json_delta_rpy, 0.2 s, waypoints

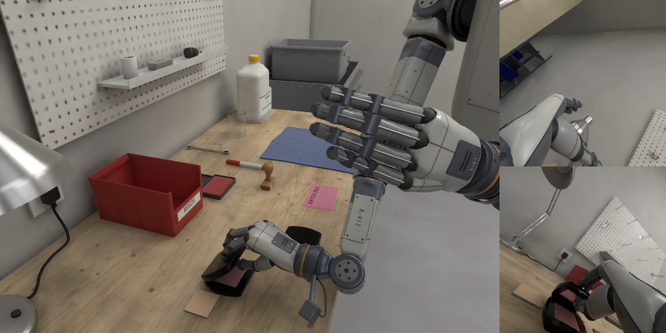R 512 -168 59, 51 -62 -59, 39 -45 80, 9, tips 15 32 125, 24 56 125, 6 57 124, -10 43 56, -22 41 51. L 453 54 411, 58 -80 13, -70 -58 -42, 96, tips 15 12 123, 21 -106 124, 4 -106 125, -13 -107 122, -28 -104 102. Camera 679 344 528, -34 -82 -45, -92 39 -2

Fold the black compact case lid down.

{"right": {"position": {"x": 0.3, "y": -0.1, "z": -1.0}, "rotation": {"roll": 0.1, "pitch": 0.3, "yaw": 0.0}, "grip": 0.14, "thumb": {"thumb_x": 0.0, "thumb_y": -3.0, "thumb_z": -1.0}, "index": {"index_x": 0.0, "index_y": 4.0, "index_z": 0.0}, "middle": {"middle_x": 0.0, "middle_y": 4.0, "middle_z": 0.0}, "ring": {"ring_x": -0.1, "ring_y": -1.4, "ring_z": -0.1}, "little": {"little_x": 0.7, "little_y": -0.9, "little_z": 0.6}}, "left": {"position": {"x": 0.3, "y": -0.1, "z": -0.2}}}
